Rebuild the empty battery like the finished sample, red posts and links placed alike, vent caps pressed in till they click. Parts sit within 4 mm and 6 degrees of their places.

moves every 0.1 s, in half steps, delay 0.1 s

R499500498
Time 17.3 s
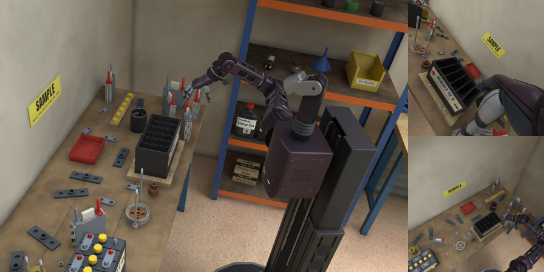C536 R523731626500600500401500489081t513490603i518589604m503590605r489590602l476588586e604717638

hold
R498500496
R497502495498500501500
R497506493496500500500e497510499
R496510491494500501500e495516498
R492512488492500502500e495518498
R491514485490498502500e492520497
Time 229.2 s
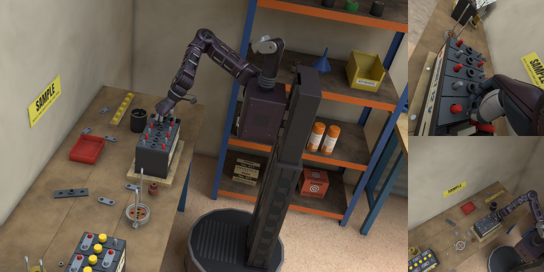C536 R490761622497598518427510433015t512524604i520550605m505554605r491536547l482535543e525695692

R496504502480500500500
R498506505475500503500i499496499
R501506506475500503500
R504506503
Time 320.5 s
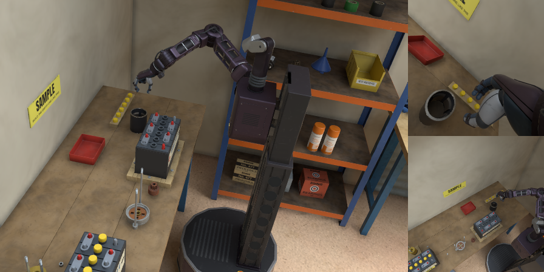C536 R460758680499600500401499514036t513515604i519564605m505564605r492534555l482532550e536699718

R457528606500520500500
R458532608502520499500
R457536606503520501500
R458542604501520502500
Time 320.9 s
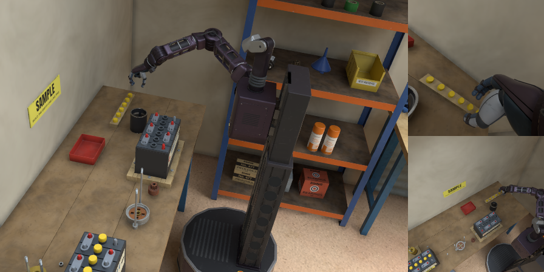C536 R452764701500600500404500527036t513515604i519564605m505564605r492534555l482532550e536705720

R458548599501520502500
R463556590500518500500
R469562574501516502500
R478562552501514502500
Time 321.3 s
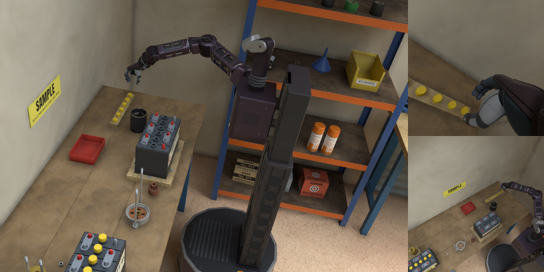C536 R444773721500600500408500539036t513515604i519564605m505564605r492534555l482532550e531713718

R485558529501512502500
R493544512501508502500
R498530501
R501514497
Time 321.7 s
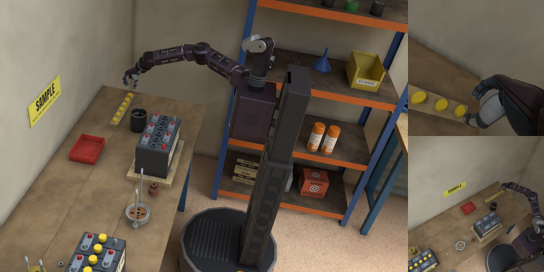C536 R440785729500600499411500547036t513515604i519564605m505564605r492534555l482532550e526722715

R501506497
R501502497
hold
hold
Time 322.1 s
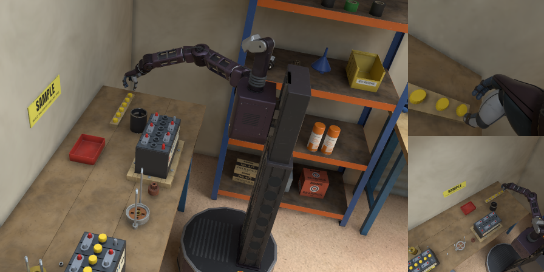C536 R440787730499600500412499547036t513515604i519564605m505564605r492534555l482532550e526723715

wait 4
R504496498
hold
hold
hold
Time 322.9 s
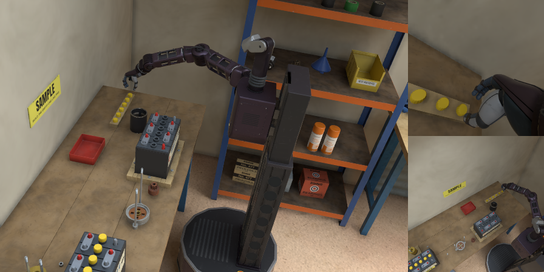C536 R440787730499600500412499547036t513515604i519564605m505564605r492534555l482532550e526723715

R501514497501500497500
R500530500
R499542498
R501542497
R501538497e490520489
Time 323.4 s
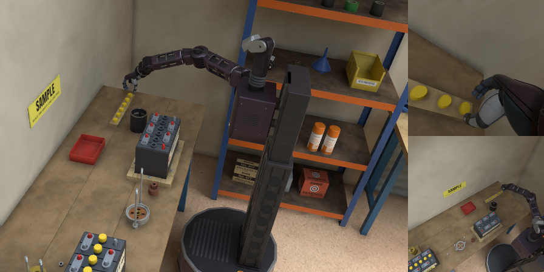C536 R440792730501600500412501547036t513515604i519564605m505564605r492534555l482532550e524726713

R502530499
R501516497
hold
hold
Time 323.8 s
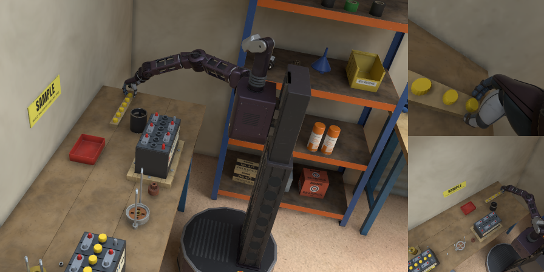C536 R440798730501600500412500547036t513515604i519564605m505564605r492534555l482532550e523729712

hold
R502498499t500506500i500494500m500494500
Rt500512500i500488500m500488500
Ri500488500m500488500
Rt500504500i500496500m500497500
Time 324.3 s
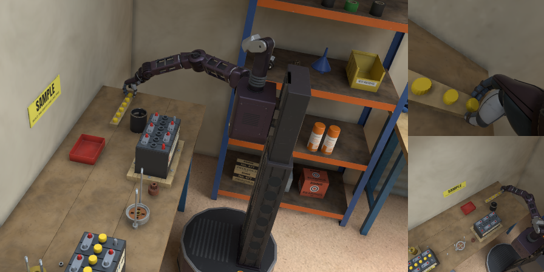C536 R440798730500600500412500547027t513519604i520559605m505559605r492534555l482532550e523729712

Rt500505499i500499499m500499499r500500499
Rt501511496i499497498m500497497r500500497l500500498
Rt501514495i499494498m500494497
R501492497t501512496l501500498
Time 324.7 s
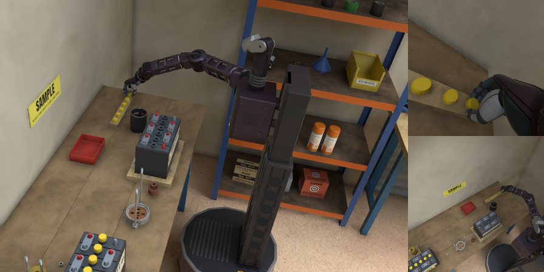C536 R440798730500600500412500547019t513524604i520555605m505555605r492534554l482532550e523729712

R501486497t501513497i499492498m500492498r500500498l501500498
R501476497t501512497r500500498
R503468496r500500498l500500498
R504452494500496500500t501513496r500500498l500500498
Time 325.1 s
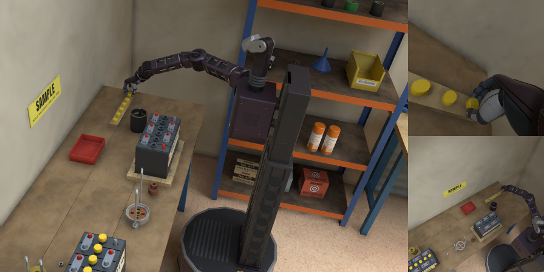C536 R440797730500600500412500547018t513524604i520554605m506554605r492534552l483533547e523728712

R506436489500492500500
R510418473500486500500r500500498l500501498
R515410456500482500500e528442522
R520410435500480500500e529438520
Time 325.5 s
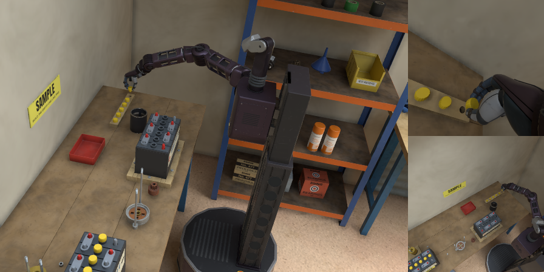C536 R441785728500600500410500543018t513524604i520554605m506554605r492534550l483533545e527722716

R525416417500480500500r499501499l500501499
R528428405499478498500
R530438400499478498500
R532448394499478498500
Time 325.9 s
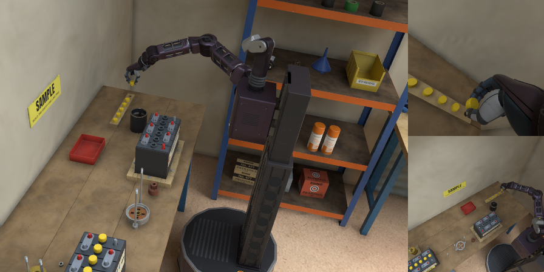C536 R445769714500600500405500530018t513524604i520554605m506554605r492535548l482534543e532710719

R534454389500480500500r500501499l500501499e507466497
R535458386499480498500e502464490
R534462385499478498500e496468486
R535468386499478498500e492472484
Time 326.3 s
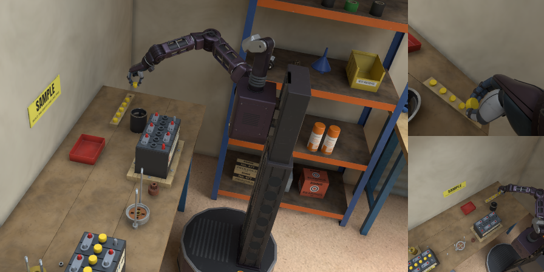C536 R451760693500600501401500516018t513524604i520554605m506554605r491535547l482535543e534704719

R533470387500478500500e488472479
R535472386499480498500e483472473
R535472382499478498500e478472468
R536476384499478498500e474474464
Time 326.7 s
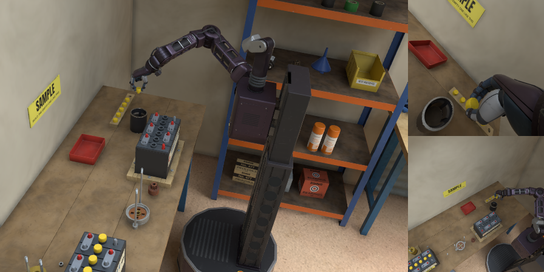C536 R457754672500600501400500502018t513524604i520554605m506554605r492536547l482535542e532698714

R534478385500478500500e472474460
R534478385500480500500e470476455
R534480385500480500500e469476448
R534480385498480501500e469476444
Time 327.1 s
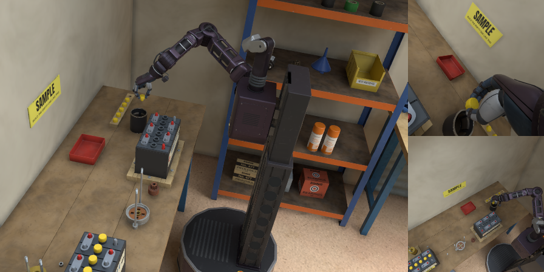C536 R465749646500600501401500486018t513524604i520554605m506554605r492536547l482535542e525692703

R534482385498478501500e469478439
R536484384499478498500e471476434
R534484385499480498500
R536484384500480500500
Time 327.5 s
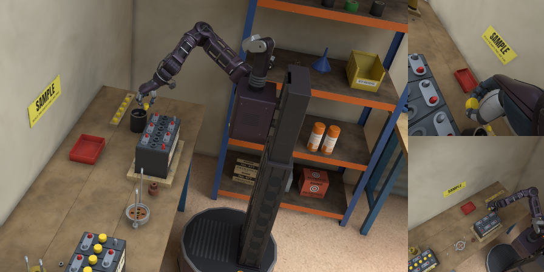C536 R471746627500600501403500474018t513524604i520554605m506554605r492536547l482535542e520688694

R534488385500480500500
R536492384500478500500
R534494385498478501500e481492416
R532500394498480501500e484496419
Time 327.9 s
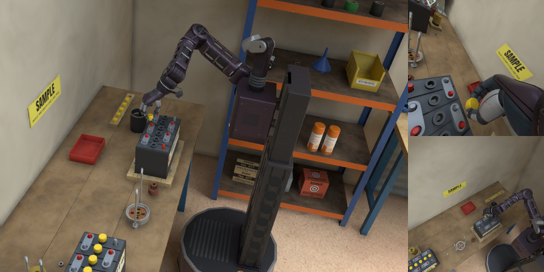C536 R478744602500600501409501459018t513524604i520554605m506554605r492536547l482535542e514685674

R528506405498484501500e488500426
R522518430500486500500
R515526453500490500500
R509526476
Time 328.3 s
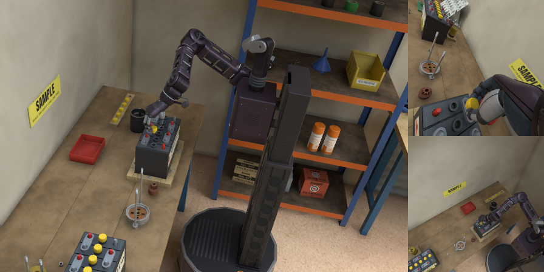C536 R483745586500600501413500450018t513524604i520554605m506554605r492536547l482535542e512685664

R503520492498498501500
R500514500
R501510502
R502508499
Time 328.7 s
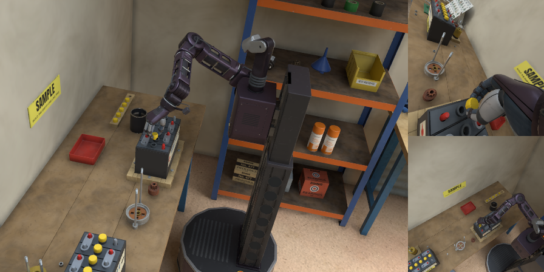C536 R484749584500600500415500448018t513524604i520554605m506554605r492536547l482535542e511688661

hold
hold
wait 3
R500502500
hold
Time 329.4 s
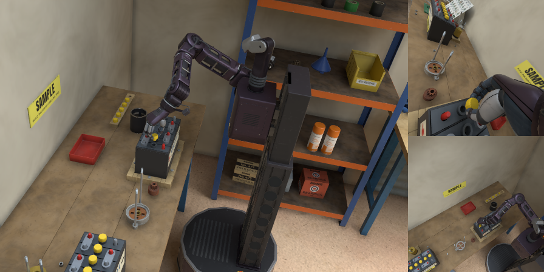C536 R484750584500600500415500448018t513524604i520554605m506554605r492536547l482535542e510688661

hold
hold
R500512500
R499526503
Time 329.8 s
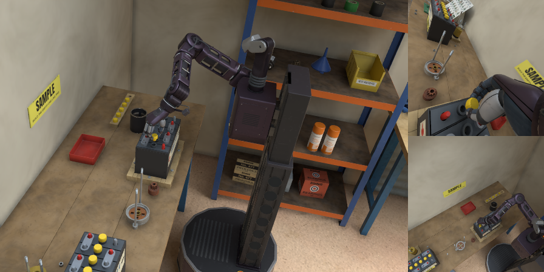C536 R484751584500600500415500448018t513524604i520554605m506554605r492536547l482535542e510689661

R499532503
R500528500
R501524497t500514496i500494499m499493497r500501500
R502520499
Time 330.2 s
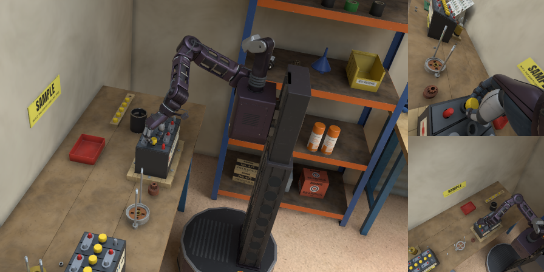C536 R483756584500600500415500448018t513524604i520554605m506554605r492536547l482535542e509692661

R502512499
hold
hold
Rt500511497m500494498
Rt500508497i499496498m500495498
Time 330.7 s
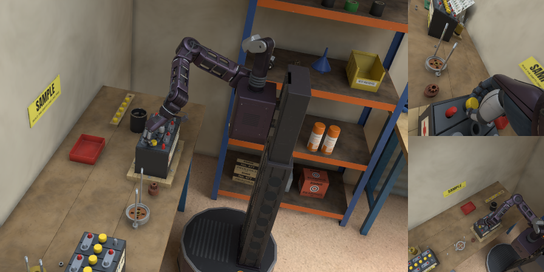C536 R483758584500600500415500448017t513525604i521554606m505554605r492536547l482535542e508693661

Rt500504499i499498499m500498499
Rt500501500i500500501m500499500
R502498499t500498500i500502500m500502500
Rt500496500i500504500m500504500
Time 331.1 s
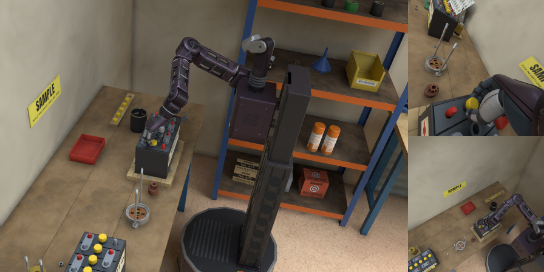C536 R483758584500600500415500448019t513523604i520555606m505555605r492536547l482535542e508693661

Rt500494500i500507499m500506500r500500501l500499501
Rr500500503l500498504
Rt500497500i500503500r500499504l500499503
R502496499r500498506l501498503
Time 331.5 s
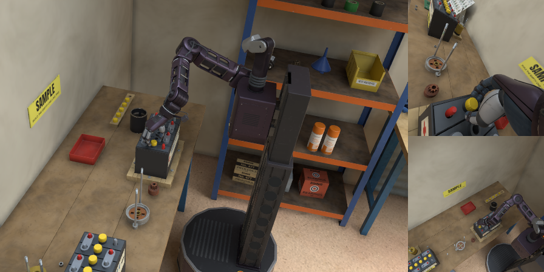C536 R483758584500600500415500448031t512518604i521562605m505561605r492536550l482534545e508693661

R502482499l501499504e507484501
R501464502t500497500i499502500m501503500
R494448516500504500500r500500502
R488442536500508500500
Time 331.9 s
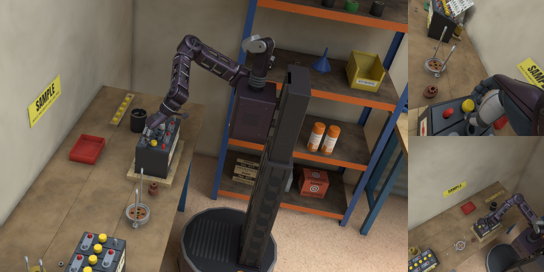C536 R483754584500600500415500448034t512516604i520563605m505562606r492534554l482532549e509691661

R478454570499512498500l500500501
R470472596499514498500e520486581
R463492615500516500500
R461500615500516500500r500499500
